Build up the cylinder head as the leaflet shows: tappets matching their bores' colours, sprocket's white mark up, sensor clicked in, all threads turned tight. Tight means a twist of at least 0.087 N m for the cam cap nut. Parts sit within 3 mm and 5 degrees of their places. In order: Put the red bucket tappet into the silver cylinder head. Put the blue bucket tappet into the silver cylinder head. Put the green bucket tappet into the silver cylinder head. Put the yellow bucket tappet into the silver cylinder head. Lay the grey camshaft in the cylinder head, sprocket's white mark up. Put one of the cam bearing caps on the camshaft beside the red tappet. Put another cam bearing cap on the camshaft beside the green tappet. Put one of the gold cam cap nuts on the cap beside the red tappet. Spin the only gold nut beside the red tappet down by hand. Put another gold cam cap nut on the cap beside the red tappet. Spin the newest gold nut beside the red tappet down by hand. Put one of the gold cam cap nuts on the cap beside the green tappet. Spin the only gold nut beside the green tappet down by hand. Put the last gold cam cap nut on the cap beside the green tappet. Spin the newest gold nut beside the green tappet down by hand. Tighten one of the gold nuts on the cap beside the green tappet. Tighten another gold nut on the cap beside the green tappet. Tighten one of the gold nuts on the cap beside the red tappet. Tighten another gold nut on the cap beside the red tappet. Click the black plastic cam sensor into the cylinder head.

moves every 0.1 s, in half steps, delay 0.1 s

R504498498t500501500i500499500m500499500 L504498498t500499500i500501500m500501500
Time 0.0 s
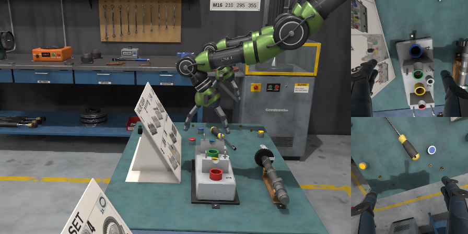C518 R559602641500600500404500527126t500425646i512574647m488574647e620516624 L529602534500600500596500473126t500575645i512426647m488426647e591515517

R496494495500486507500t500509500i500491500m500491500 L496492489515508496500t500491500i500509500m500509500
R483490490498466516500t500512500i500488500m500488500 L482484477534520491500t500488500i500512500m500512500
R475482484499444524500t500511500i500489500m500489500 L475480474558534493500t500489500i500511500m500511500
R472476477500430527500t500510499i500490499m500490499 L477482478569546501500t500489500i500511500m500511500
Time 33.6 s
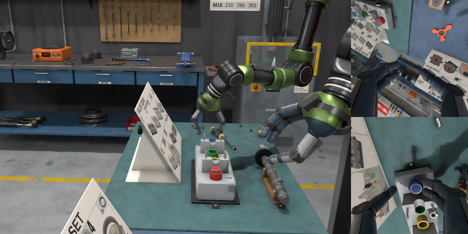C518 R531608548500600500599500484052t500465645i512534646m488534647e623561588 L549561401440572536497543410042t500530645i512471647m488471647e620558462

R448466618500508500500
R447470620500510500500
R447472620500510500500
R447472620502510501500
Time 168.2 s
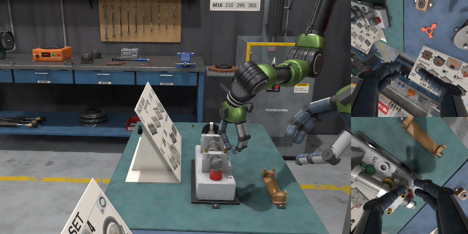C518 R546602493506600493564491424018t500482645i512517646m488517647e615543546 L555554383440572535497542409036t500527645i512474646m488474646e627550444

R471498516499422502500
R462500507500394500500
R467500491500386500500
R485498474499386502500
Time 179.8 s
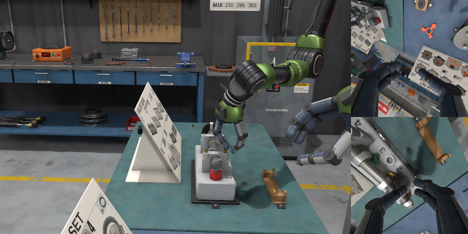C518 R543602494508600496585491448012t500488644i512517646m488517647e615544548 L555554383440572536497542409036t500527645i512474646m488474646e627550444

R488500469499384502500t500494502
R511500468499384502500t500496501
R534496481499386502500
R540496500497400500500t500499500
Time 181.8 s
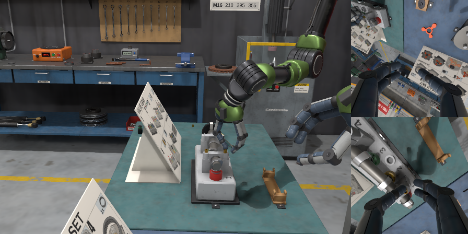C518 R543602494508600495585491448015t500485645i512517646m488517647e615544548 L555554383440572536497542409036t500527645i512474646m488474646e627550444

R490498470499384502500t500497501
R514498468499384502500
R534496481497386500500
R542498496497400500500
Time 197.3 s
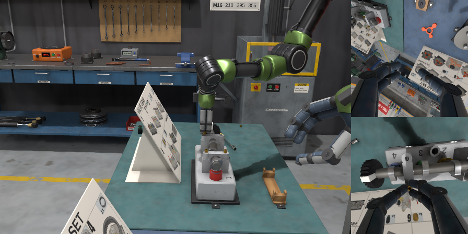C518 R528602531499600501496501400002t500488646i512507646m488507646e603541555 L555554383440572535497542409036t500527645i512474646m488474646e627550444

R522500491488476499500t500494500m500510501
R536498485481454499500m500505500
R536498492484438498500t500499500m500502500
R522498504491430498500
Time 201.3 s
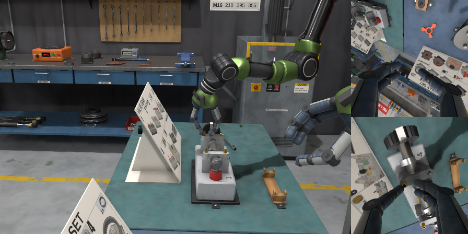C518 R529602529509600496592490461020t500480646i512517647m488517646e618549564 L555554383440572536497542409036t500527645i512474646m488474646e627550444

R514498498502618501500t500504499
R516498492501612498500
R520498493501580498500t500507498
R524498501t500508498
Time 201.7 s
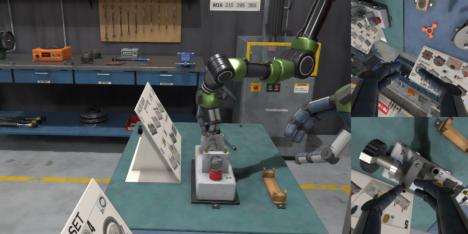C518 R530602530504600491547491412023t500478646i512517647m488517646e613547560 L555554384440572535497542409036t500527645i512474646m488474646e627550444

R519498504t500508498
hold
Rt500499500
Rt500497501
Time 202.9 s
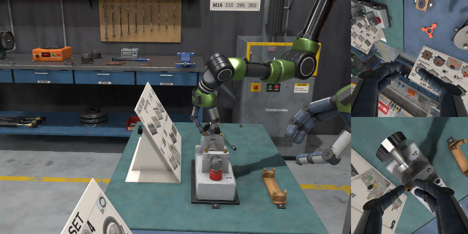C518 R527602532508600495584490446018t500482645i512517647m488517646e615548563 L555554383440572535497542409036t500527645i512474646m488474646e627550444

R520498470499384502500
R536498482499390502500
R533498502499424502500
R517498517497468500500
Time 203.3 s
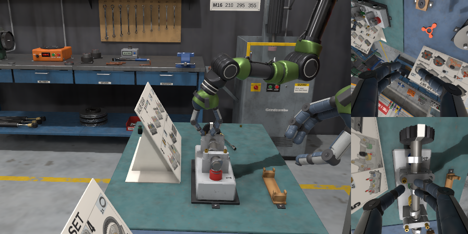C518 R530602527509600502599491511018t500482645i512517647m488517646e619550565 L555554383440572536497542409036t500527645i512474646m488474646e627550444

R497498518497528500500
R487500510497574500500
R487500508500602500500
R492502511500614500500
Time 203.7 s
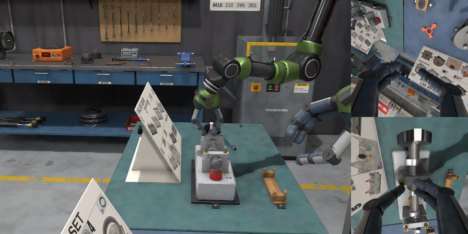C518 R530602529509600499599491494018t500482645i512517647m488517646e621551566 L555554383440572535497542409036t500527645i512474646m488474646e627550444

R500500513503618500500
R510500510503618500500
R514500501503618500500t500502500
R517500490501612498500t500504499
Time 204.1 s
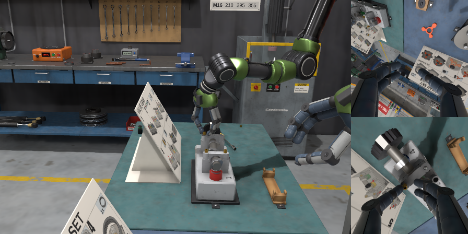C518 R529602530506600493573491432022t500478646i512517647m488517646e616548563 L555554383440572535497542409036t500527645i512474646m488474646e627550444

R520498493503580500500t500505499
R522498501501536498500t500507499
R507498518500474500500
R487498528500426500500t500505499
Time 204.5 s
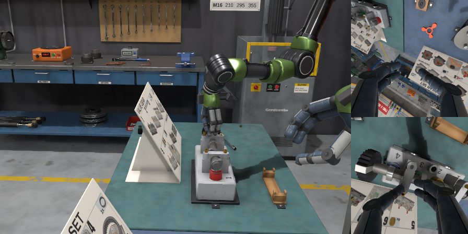C518 R532602529504600492539491409018t500482646i512517647m488517646e612547560 L555554383440572536497542409036t500527645i512474646m488474646e627550444

R469500522500398500500t500500499
R465498504500388500500t500498500
R476500482499386502500t500497500
R495498469500386503500
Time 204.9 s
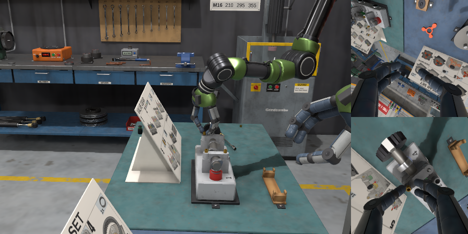C518 R527602532509599495584490446017t500483645i512517647m488517646e615548563 L555554384440572535497542409036t500527645i512474646m488474646e627550444

R521498468499386504500
R537498480499392502500
R535498503499424502500
R517498520499466502500
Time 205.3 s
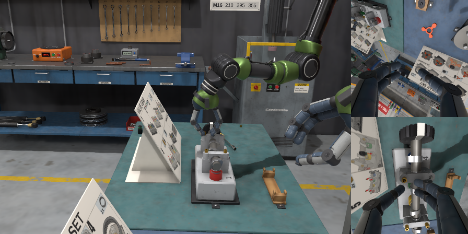C518 R530602527509600501599491510018t500482645i512517647m488517646e619550565 L555554383440572536497542409036t500527645i512474646m488474646e627550444

R497498520499526502500
R487500510498574499500
R485500507500604500500
R491502508500614500500
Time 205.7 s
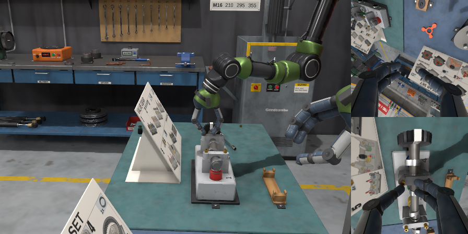C518 R530602529509600499599491494018t500482645i512517647m488517646e621551566 L555554383440572535497542409036t500527645i512474646m488474646e627550444

R502500511502618501500t500500501
R510500510501618498500
R514502501501618498500t500502500
R516502492501612498500t500504499
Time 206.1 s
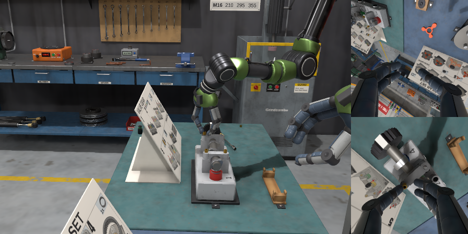C518 R529602530506600493573491432022t500478647i512517647m488517646e616548563 L555554383440572535497542409036t500527645i512474646m488474646e627550444

R520500493503578500500t500506499
R523498502503534500500t500507498
R510498517501474498500t500508498
R487498528500428500500t500506498
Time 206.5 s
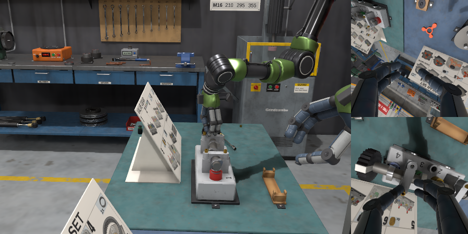C518 R532602529503600492540491409018t500482646i512517647m488517646e613547560 L555554383440572536497542409036t500527645i512474646m488474646e627550444

R469500522500398500500t500501500
R465498504500388500500t500498500
R477498481500386500500t500497501
R494498468499386502500
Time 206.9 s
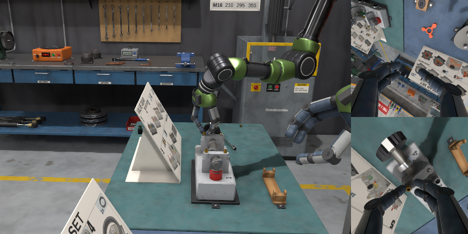C518 R527602532508600495584490446016t500484645i512517647m488517646e615548563 L555554384440572535497542409036t500527645i512474646m488474646e627550444

R520498470499384502500
R537498480498392503500
R536498492498424503500
hold
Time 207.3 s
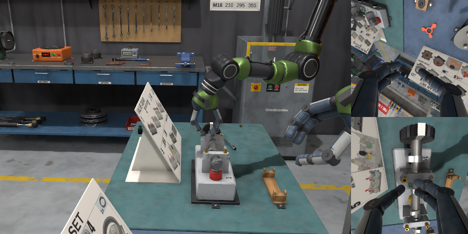C518 R530602527509600501599491510018t500482646i512517647m488517646e619550565 L555554383440572536497542409036t500527645i512474646m488474646e627550444

R506498502499488502500
hold
R502500501
R503500502
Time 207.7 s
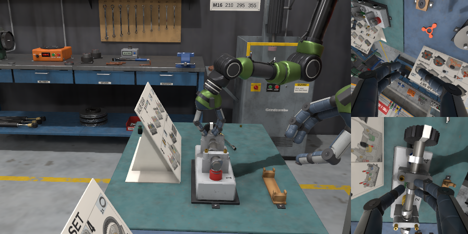C518 R531602527508600502598492520018t500482646i512517647m488517646e622551567 L555554383440572535497542409036t500527645i512474646m488474646e627550444

R503498512
R501498523500506500500
R495498521500538500500
R486500512501576498500
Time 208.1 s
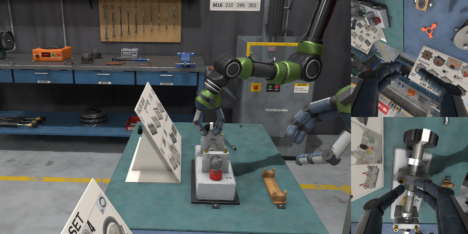C518 R531602529508600501598492518018t500482646i512517647m488517646e622551567 L555554383440572535497542409036t500527645i512474646m488474646e627550444

R485500507501604498500
R490500510501614498500
R500500513502616501500
R510500510502618501500
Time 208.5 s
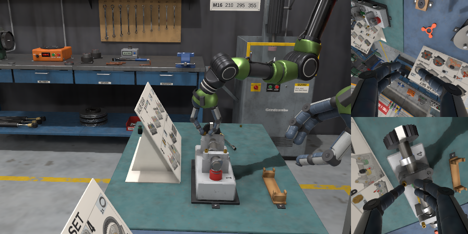C518 R528602529509600496592491461019t500481646i512517647m488517646e618549564 L555554383440572536497542409036t500527645i512474646m488474646e627550444

R516502499502618501500
R517500490501610498500t500503499
R520500493501578498500t500505498
R523498502501534498500t500507498
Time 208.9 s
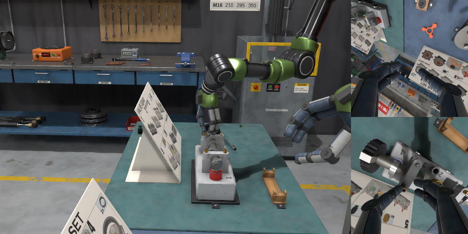C518 R530602529504600492546491412023t500477647i512517647m488517646e613547560 L555554384440572535497542409036t500527645i512474646m488474646e627550444

R508500516501474498500t500508498
R487500528500426500500
R469500522500398500500t500501500
R465498504499388502500t500498500
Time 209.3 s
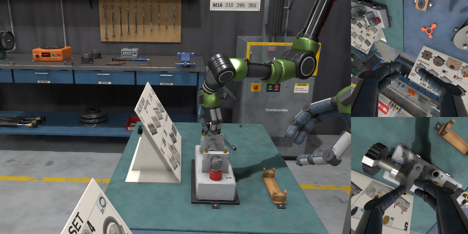C518 R530602531506600493561491421015t500485645i512517647m488517646e614548561 L555554383440572536497542409036t500527645i512474646m488474646e627550444

R477498481499386502500t500497501
R495498469499384502500
R521498468499384502500
R537498480500392503500
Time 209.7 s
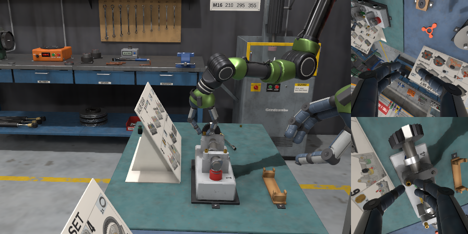C518 R527602529510600498597490478018t500482646i512517647m488517646e616549563 L555554383440572535497542409036t500527645i512474646m488474646e627550444

R533498502499424502500
R517498520499468502500
R497498520497526500500
R487500510498574499500
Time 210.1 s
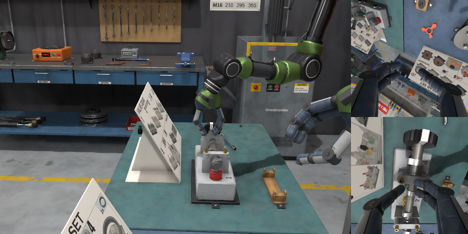C518 R531602529509600502598491518018t500482646i512517647m488517646e622551567 L555554383440572535497542409036t500527645i512474646m488474646e627550444

R486500505500604500500
R491502508502614501500
R500500510502616501500
R508500509501616498500
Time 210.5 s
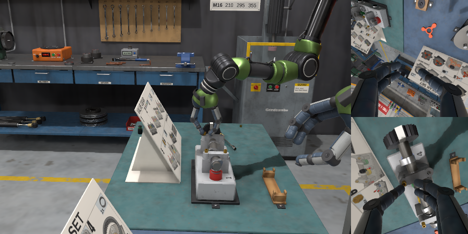C518 R529602529508600496592491461019t500481646i512517647m488517646e618549564 L555554383440572536497542409036t500527645i512474646m488474646e627550444

R514502501501618498500
R518502493501612498500t500503499
R524502495503578500500t500505498
R525500503501534498500t500507498
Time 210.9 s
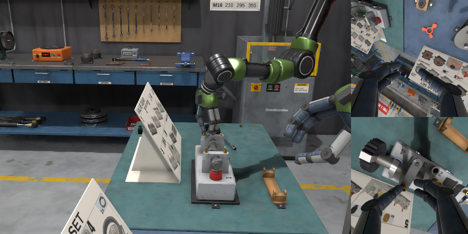C518 R530602529503600491546491412024t500477647i512517647m488517646e613547560 L555554384440572535497542409036t500527645i512474646m488474646e627550444

R510500517501474498500t500508498
R488498526501428498500
R470498520500398500500t500500501
R463498503500388500500t500498501
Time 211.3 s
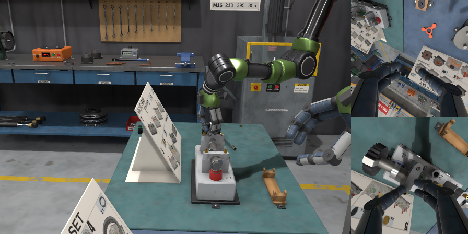C518 R530602531506600493561491421016t500484645i512517647m488517646e614548561 L555554383440572536497542409036t500527645i512474646m488474646e627550444

R476500482499384502500
R494498468499384502500
R521498468499384502500
R537496480499392502500
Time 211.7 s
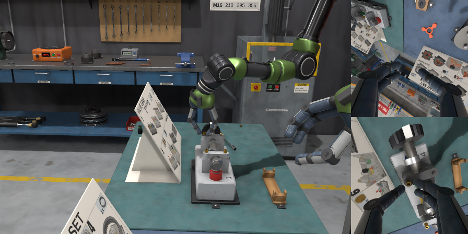C518 R527602528510600498597490478018t500482646i512517647m488517646e616549563 L555554383440572535497542409036t500527645i512474646m488474646e627550444

R535498503499424502500
R517498520498468503500
R497500520499526502500
R487500510498574499500
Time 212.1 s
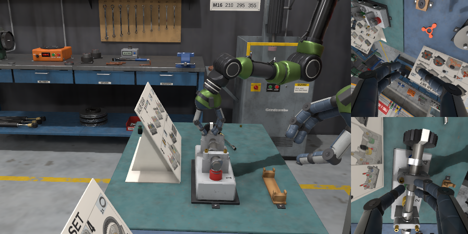C518 R531602529508600502598492518018t500482646i512517647m488517646e622551567 L555554383440572535497542409036t500527645i512474646m488474646e627550444

R486500505500604500500
R491500508500614500500
R500500510502616501500t500499500
R507500510501610498500t500499500
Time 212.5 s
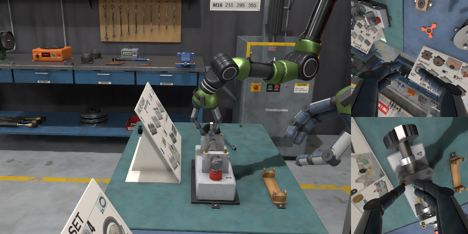C518 R529602529508600496592491461018t500482646i512517647m488517646e618549564 L555554383440572536497542409036t500527645i512474646m488474646e627550444

R511502508503580500500
hold
hold
Rt500503499
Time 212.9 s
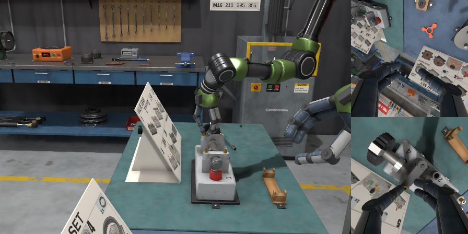C518 R529602530505600493567492426021t500480646i512517647m488517646e615548562 L555554384440572535497542409036t500527645i512474646m488474646e627550444

hold
R506502499500508497500t500504499
R508502493498540499500
R511502488498570499500t500505499
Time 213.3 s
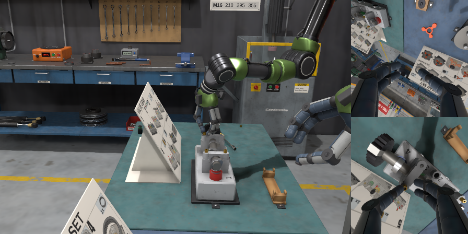C518 R529602530505600494565492424021t500479646i512517647m488517646e614548561 L555554383440572536497542409036t500527645i512474646m488474646e627550444

R520500493500564500500
R526502502501530498500t500507499
R511502516500474497500t500508499
R488500526498426499500t500505499
